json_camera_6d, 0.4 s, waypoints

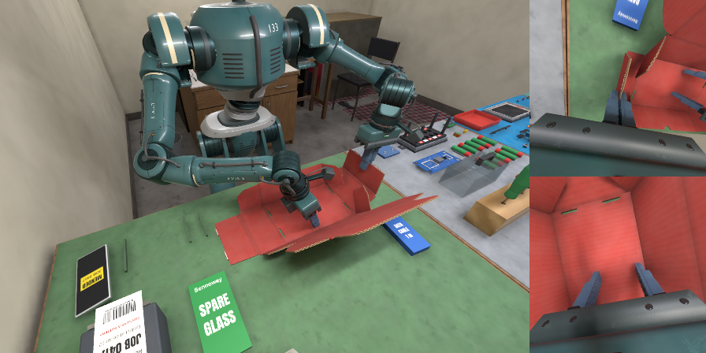R 121 106 665, 36 59 72, 44 57 -69, 60. L 290 -33 687, -9 79 60, -90 19 -39, 2. Base. Camera 1330, -1 -77 -64
{"right": {"position": [0.121, 0.106, 0.665], "rotation": [0.824, -0.564, 0.056, 0.439, 0.573, -0.692], "gripper": 0.060}, "left": {"position": [0.290, -0.033, 0.687], "rotation": [0.429, 0.579, -0.694, -0.899, 0.193, -0.394], "gripper": 0.002}, "base": [0.000, 0.000, 0.000]}

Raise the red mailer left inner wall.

{"right": {"position": [0.121, 0.117, 0.676], "rotation": [0.827, -0.559, 0.060, 0.439, 0.574, -0.691], "gripper": 0.060}, "left": {"position": [0.242, -0.033, 0.658], "rotation": [0.421, 0.581, -0.697, -0.900, 0.363, -0.241], "gripper": 0.000}, "base": [0.000, 0.000, 0.000]}
